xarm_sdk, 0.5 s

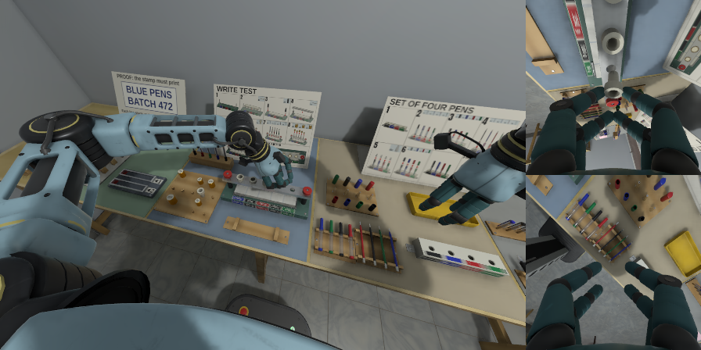R 391 -278 258, 0 0 -100, 76 -65 0, 30, tips 19 -23 131, 19 23 131, -19 24 131, -19 -23 131. L 471 43 145, 19 -50 -85, 98 1 21, 19, tips 19 18 131, 19 -18 131, -19 -6 127, -19 7 127. Base. Head 15 50. Camera 128 19 567, 62 17 -77, 26 -97 0
right.set_servo_cartesian([390.9, -278.4, 258.2, 179.9, -0.1, 49.6])
right.set_gripper_position(226)
right.move_thumb(18.5, -22.8, 131.2)
right.move_index(18.6, 23.2, 131.2)
right.move_middle(-18.6, 23.5, 131.0)
right.move_ring(-18.6, -23.5, 131.1)
left.set_servo_cartesian([471.0, 43.1, 144.6, 166.1, 29.4, 83.6])
left.set_gripper_position(146)
left.move_thumb(18.7, 17.7, 130.8)
left.move_index(18.6, -17.7, 131.0)
left.move_middle(-18.6, -6.0, 127.2)
left.move_ring(-18.6, 6.6, 127.3)
base.move(0.0, 0.0, 0.0)
head.move(15.1, 49.9)

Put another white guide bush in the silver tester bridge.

right.set_servo_cartesian([390.8, -278.5, 258.2, 179.9, 0.0, 49.6])
right.set_gripper_position(230)
right.move_thumb(18.6, -23.4, 131.8)
right.move_index(18.6, 23.8, 131.1)
right.move_middle(-18.6, 23.2, 130.9)
right.move_ring(-18.6, -23.2, 131.0)
left.set_servo_cartesian([471.6, 42.9, 133.7, 165.6, 29.2, 82.9])
left.set_gripper_position(37)
left.move_thumb(18.7, 7.3, 127.6)
left.move_index(18.6, -0.8, 124.1)
left.move_middle(-18.6, -0.7, 125.0)
left.move_ring(-18.6, 2.1, 125.2)
head.move(15.1, 49.8)
